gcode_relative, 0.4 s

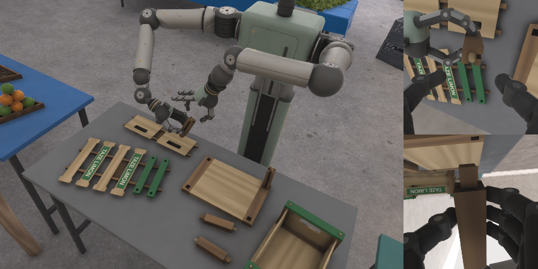R 441 -222 959, 0 92 -39, -100 1 0, 23, tips 0 -20 144, 23 21 146, 0 21 146, -23 20 146. L 450 -162 1080, 0 -40 -92, 0 92 -40, 54, tips 0 37 145, 23 -103 129, 0 -35 146, -23 -103 129. Base. Camera 1241 265 1827, -65 -32 -69, -49 87 6

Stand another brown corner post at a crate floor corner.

T1 G91 G1 X0.1 Y1.3 Z0.8 A0.0 B0.0 C0.0 S8.5
T2 G91 G1 X0.1 Y1.8 Z0.1 A0.0 B0.0 C0.0 S54.4
